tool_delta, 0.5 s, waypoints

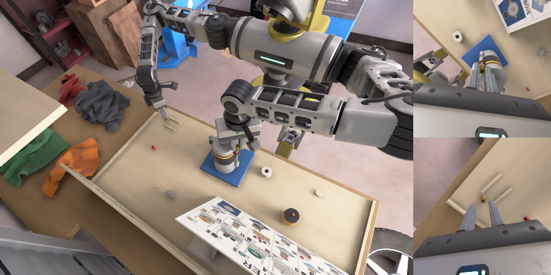R -267 680 588, 0 100 0, 43 0 -90, 29. L 32 548 322, 0 100 0, -99 0 -15, 12. Base. Camera 1586, -9 83 54, 99 11 0

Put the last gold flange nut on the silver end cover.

R500500500 L500499500500500591488 B500500500
